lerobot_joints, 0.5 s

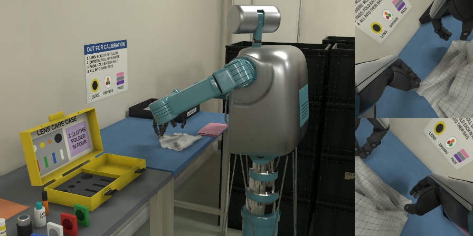R joints 49 33 -65 114 17 -84 66, 486 -120 880, 4 0 -100, 100 2 4, 29, tips 15 24 125, 21 69 126, 4 69 125. L joints 66 29 -84 109 25 -74 70, 490 51 884, 5 -1 -100, -97 24 -5, 0, tips 12 -41 124, 21 -48 125, 5 -52 126. Torso joints 325. Base. Camera -439 1684 1462, 44 -86 -26, -89 -46 1
{"right_j1.pos": 49.3, "right_j2.pos": 33.4, "right_j3.pos": -64.6, "right_j4.pos": 113.8, "right_j5.pos": 17.4, "right_j6.pos": -84.3, "right_j7.pos": 65.6, "right_grip.pos": 31, "right_thumb_x.pos": 15.5, "right_thumb_y.pos": 24.4, "right_thumb_z.pos": 124.7, "right_index_x.pos": 21.0, "right_index_y.pos": 68.6, "right_index_z.pos": 125.7, "right_middle_x.pos": 4.3, "right_middle_y.pos": 69.1, "right_middle_z.pos": 125.3, "left_j1.pos": 66.1, "left_j2.pos": 28.9, "left_j3.pos": -83.8, "left_j4.pos": 108.8, "left_j5.pos": 25.1, "left_j6.pos": -73.9, "left_j7.pos": 69.6, "left_grip.pos": 0, "left_thumb_x.pos": 11.6, "left_thumb_y.pos": -40.8, "left_thumb_z.pos": 124.5, "left_index_x.pos": 21.0, "left_index_y.pos": -47.5, "left_index_z.pos": 124.7, "left_middle_x.pos": 4.9, "left_middle_y.pos": -51.8, "left_middle_z.pos": 125.5, "t1.pos": 325.3, "forward.pos": 0.0, "left.pos": 0.0, "turn_left.pos": 0.0}

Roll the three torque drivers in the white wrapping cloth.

{"right_j1.pos": 51.2, "right_j2.pos": 31.9, "right_j3.pos": -68.0, "right_j4.pos": 110.4, "right_j5.pos": 20.3, "right_j6.pos": -76.1, "right_j7.pos": 58.3, "right_grip.pos": 22, "right_thumb_x.pos": 15.5, "right_thumb_y.pos": 27.7, "right_thumb_z.pos": 124.3, "right_index_x.pos": 21.0, "right_index_y.pos": 66.2, "right_index_z.pos": 125.2, "right_middle_x.pos": 4.4, "right_middle_y.pos": 65.8, "right_middle_z.pos": 125.2, "left_j1.pos": 67.3, "left_j2.pos": 31.4, "left_j3.pos": -84.5, "left_j4.pos": 108.4, "left_j5.pos": 29.2, "left_j6.pos": -66.1, "left_j7.pos": 61.2, "left_grip.pos": 0, "left_thumb_x.pos": 18.4, "left_thumb_y.pos": -72.1, "left_thumb_z.pos": 109.7, "left_index_x.pos": 18.4, "left_index_y.pos": -29.7, "left_index_z.pos": 115.2, "left_middle_x.pos": 5.2, "left_middle_y.pos": -41.0, "left_middle_z.pos": 119.6, "t1.pos": 325.8, "forward.pos": -0.1, "left.pos": -0.1, "turn_left.pos": 0.0}
